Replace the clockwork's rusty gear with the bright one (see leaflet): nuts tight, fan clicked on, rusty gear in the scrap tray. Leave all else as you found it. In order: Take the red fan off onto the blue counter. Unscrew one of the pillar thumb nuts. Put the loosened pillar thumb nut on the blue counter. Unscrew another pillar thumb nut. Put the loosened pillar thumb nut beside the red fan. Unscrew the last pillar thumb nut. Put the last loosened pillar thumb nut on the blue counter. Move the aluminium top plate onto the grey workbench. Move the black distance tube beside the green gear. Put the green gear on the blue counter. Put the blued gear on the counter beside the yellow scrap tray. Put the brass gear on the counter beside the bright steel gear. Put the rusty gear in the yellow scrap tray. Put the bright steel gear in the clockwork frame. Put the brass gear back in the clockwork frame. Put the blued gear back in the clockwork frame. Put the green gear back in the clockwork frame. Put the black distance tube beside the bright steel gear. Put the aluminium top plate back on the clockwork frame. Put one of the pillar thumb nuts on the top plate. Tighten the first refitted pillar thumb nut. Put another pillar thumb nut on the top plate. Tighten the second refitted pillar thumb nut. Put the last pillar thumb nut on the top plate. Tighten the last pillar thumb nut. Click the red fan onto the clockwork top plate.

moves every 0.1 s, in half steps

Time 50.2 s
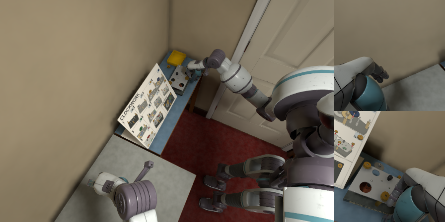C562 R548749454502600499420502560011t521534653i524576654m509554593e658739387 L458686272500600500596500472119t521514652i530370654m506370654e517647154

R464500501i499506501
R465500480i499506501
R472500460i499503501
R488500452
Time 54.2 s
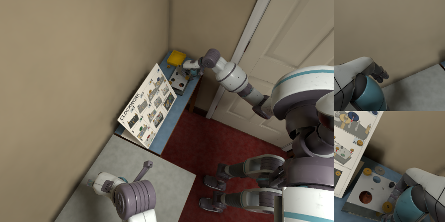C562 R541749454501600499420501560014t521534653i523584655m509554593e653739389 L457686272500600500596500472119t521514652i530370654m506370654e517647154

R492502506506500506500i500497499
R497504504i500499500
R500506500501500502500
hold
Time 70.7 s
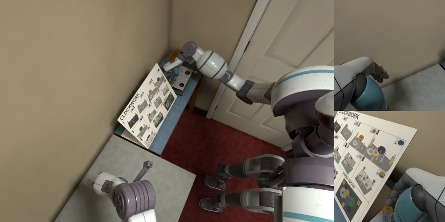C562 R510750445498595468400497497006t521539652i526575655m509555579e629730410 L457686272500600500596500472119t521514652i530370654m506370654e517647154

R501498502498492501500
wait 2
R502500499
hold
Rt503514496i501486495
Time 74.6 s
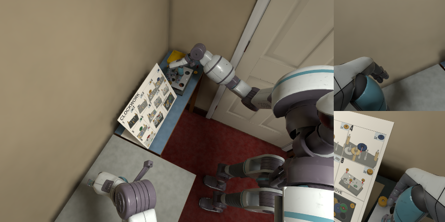C562 R516749448490594468407503536012t521534654i523578654m509554593e637736401 L457686272500600500596500472119t521514652i530370654m506370654e517647154

R471498470
R485500456i499503501e492514477
R503502451
R520504462i500496500
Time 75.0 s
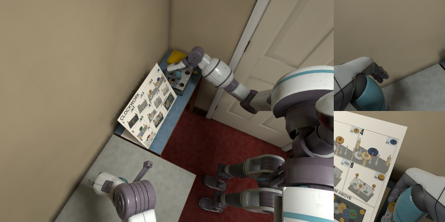C562 R513749441490595469407502537017t521534654i522589656m509554593e635738398 L457686272500600500596500472119t521514652i530370654m506370654e517647154

R533502480i501492499
R538500507i501491499
R533500528i501492499
R518500547t500501500i499495499
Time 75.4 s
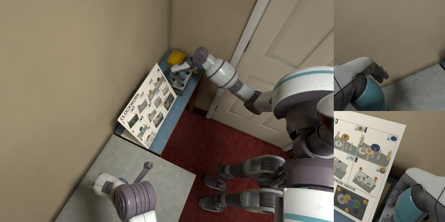C562 R520749442490595469407502536012t521534654i524577654m509554593e641738397 L457686271500600500596500472119t521514652i530370654m506370654e517647154

R499500548
R480502535i499503500
R467500515i499504501
R469500489i499503501
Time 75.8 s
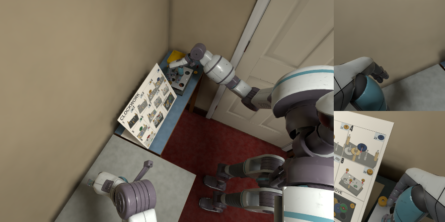C562 R516749448490594468407503536011t521534654i523578654m509554593e637736401 L457686272500600500596500472119t521514652i530370654m506370654e517647154

R474500473i499505501
R476504476503500505500i499503500
R479506491505498509500i500499499
R488502499504498507500i500498499
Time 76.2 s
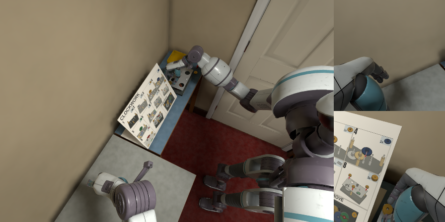C562 R511749445487595471407498536014t521534654i523583655m509554593e635737399 L457686272500600500596500472119t521514652i530370654m506370654e517647154

hold
R500502500i500499500
hold
hold
hold
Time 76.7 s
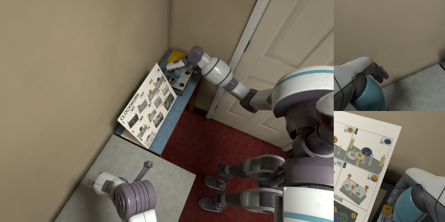C562 R511750446486595471407498536013t521534654i523582655m509554593e635737399 L457686272500600500596500472119t521514652i530370654m506370654e517647154

R510498476497500495500e503506489
R521498459495500491500
R530498463
R536500483
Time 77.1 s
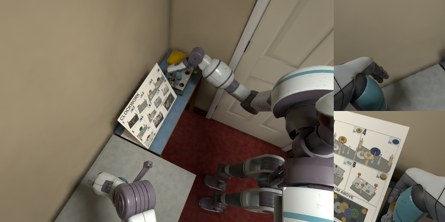C562 R514749439490595469407501536016t521534654i523587656m509554593e637738397 L457686272500600500596500472119t521514652i530370654m506370654e517647154

R538500507499500498500i500493499
R532500530i500493499
R516500548
R497502549
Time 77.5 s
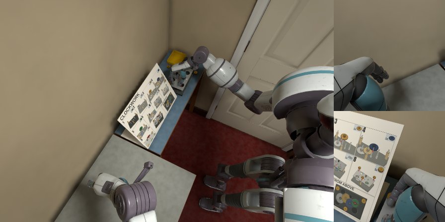C562 R521749443490595469407502536011t521534654i524577654m509554593e641737398 L458686272500600500596500472119t521514652i530370654m506370654e517647154

R479502536i499503501
R467500515i499505501
R466498491
R471498470i499505501
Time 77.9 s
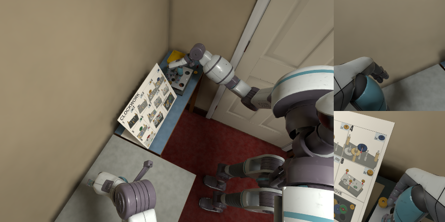C562 R515749448490594469407503536012t521535654i523581655m509554593e636736401 L457686272500600500596500472119t521514652i530370654m506370654e517647154

R485500456e494514476
R504502452i500498499
R521502464i501495499
R534500482i501492499
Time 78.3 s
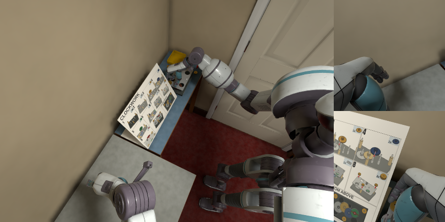C562 R513749440490595469407502536016t521535654i522588656m509554593e637738397 L457686272500600500596500472119t521514652i530370654m506370654e517647154

R536500508i501492499
R534500530i500491498
R518502547
R499502548
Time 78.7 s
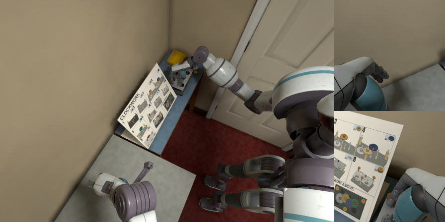C562 R520749442490595469407502536011t521534654i524577654m509554593e641737398 L457686271500600500596500472119t521514652i530370654m506370654e517647154

R479502534i499503501
R467500515i499505501
R468500490i499504501
R472498469i499505501
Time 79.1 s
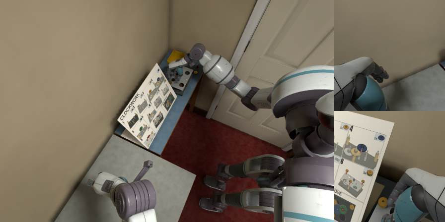C562 R516749448490594468407503536011t521535654i523578654m509554593e636735402 L457686272500600500596500472119t521514652i530370654m506370654e517647154

R485500456i499503501
R503502451e507516471
R522502461i500495499
R534502479i501493499
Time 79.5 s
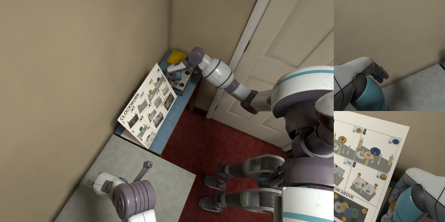C562 R514749439490595469407502536016t521535654i522588656m509554593e637738397 L457686272500600500596500472119t521514652i530370654m506370654e517647154

R536500508i501492498
R532500530i501492498
R518502547
R500502547
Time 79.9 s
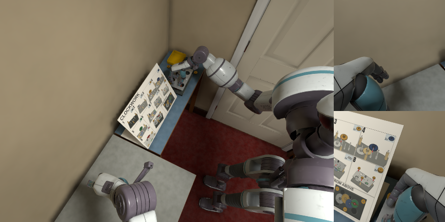C562 R520749442490595469407502536010t521534654i524576653m509554593e641737398 L457686271500600500596500472119t521514652i530370654m506370654e517647154

R479502534i498504501
R467500515i498505502
R468500490i499504501
R472500469
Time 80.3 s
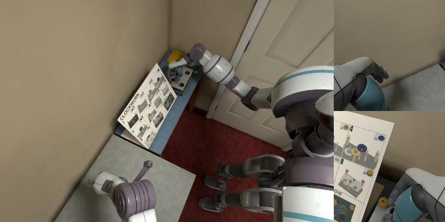C562 R515749448490594469407502536012t521535654i523581655m509554593e636735402 L457686272500600500596500472119t521514652i530370654m506370654e517647154

R487500455i499502500
R504502452i500498500
R521502464i500495499e522512473
R534502479i501493499
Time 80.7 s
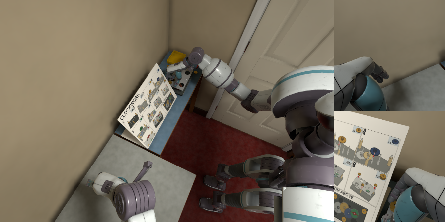C562 R514749440490595469407502536016t521535654i522588656m509554593e637738397 L457686272500600500596500472119t521514652i530370654m506370654e517647154

R537500505i501491499
R534502530i501491499
R521502548i499494499
R500502547i499501500
